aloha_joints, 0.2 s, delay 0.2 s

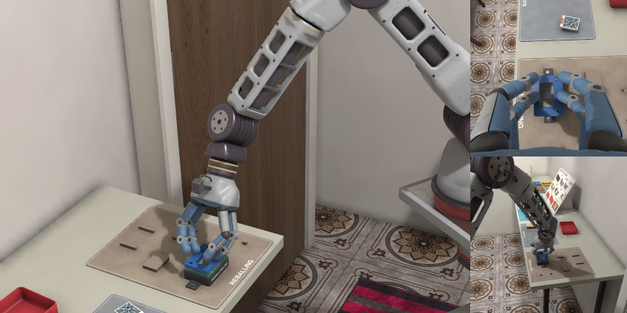R joints 19 34 111 66 29 -20, 913 -88 60, 47 31 -83, 55 -83 0, 30, tips 18 -23 146, 18 23 147, -18 22 146, -18 -23 146. Torso joints 343. Camera 1392 1053 970, -38 -78 -49, -89 46 -4
[0.324, 0.590, 1.936, 1.152, 0.505, -0.344, 0.24, 0.018, -0.023, 0.146, 0.018, 0.023, 0.147, -0.018, 0.022, 0.146, -0.018, -0.023, 0.146, 0.343]

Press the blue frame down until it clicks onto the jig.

[0.323, 0.611, 1.940, 1.194, 0.495, -0.391, 0.24, 0.018, -0.023, 0.146, 0.018, 0.023, 0.146, -0.018, 0.025, 0.147, -0.018, -0.023, 0.147, 0.343]
